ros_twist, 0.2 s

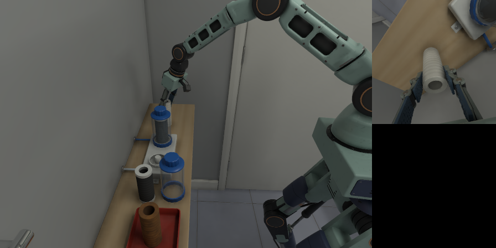R 671 -295 103, 32 -15 -93, 42 91 1, 47. Base. Camera 434 610 611, 13 -83 -55, -99 -15 0

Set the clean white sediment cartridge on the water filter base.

twist: {linear: {x: 0.000, y: 0.000, z: 0.000}, angular: {x: 0.00, y: 0.00, z: 0.00}}
gripper: {position: 0.038}
cmd_vel: {linear: {x: 0.000, y: 0.000}, angular: {z: 0.00}}
